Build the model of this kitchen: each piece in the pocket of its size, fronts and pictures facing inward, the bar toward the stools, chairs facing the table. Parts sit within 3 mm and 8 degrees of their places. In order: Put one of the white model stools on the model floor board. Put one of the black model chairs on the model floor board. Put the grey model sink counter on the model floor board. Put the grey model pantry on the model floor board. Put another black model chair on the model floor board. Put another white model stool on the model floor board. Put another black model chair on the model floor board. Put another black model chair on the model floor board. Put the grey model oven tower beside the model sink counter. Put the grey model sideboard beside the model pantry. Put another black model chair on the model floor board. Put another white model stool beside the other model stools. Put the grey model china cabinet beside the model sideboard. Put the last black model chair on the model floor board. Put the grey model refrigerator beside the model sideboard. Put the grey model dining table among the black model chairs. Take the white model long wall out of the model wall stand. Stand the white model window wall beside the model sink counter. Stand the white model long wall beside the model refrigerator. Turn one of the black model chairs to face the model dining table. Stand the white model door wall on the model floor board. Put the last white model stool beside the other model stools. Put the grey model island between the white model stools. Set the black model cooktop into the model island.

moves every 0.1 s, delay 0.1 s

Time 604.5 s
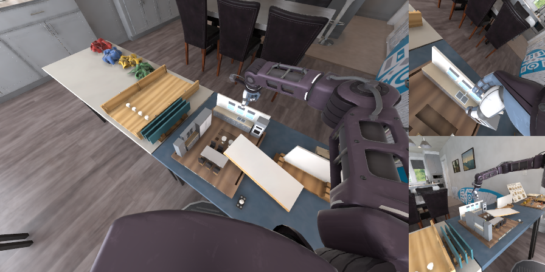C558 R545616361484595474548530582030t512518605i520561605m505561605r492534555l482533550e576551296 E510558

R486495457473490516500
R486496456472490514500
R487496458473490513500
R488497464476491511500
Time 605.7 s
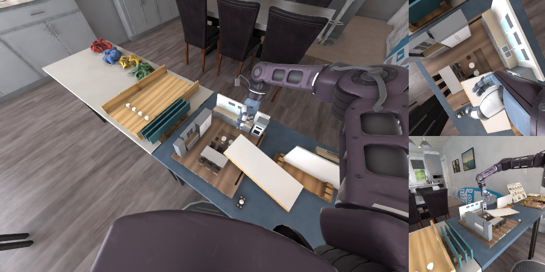C558 R536611329471549418509587548030t512518605i520561605m505561605r492534556l482533550e574544297 E510558

B501484482
B502470466
B502459455
B502454451
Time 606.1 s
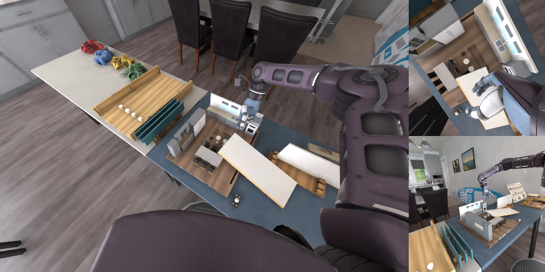C558 R537611329472549417510587548030t512518605i520561605m505561605r492534556l482533550e577544297 E510558

B502457454
B502468465
B501483480
hold
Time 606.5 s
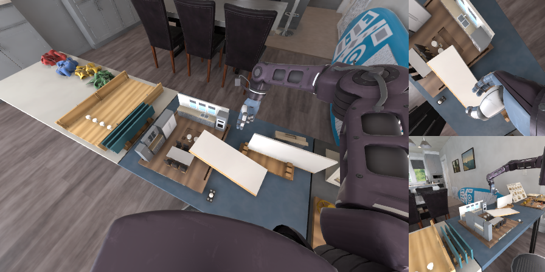C558 R535611329471548418509587548030t512518605i520561605m505561605r492534556l482533550e572544297 E510558

hold
hold
hold
hold
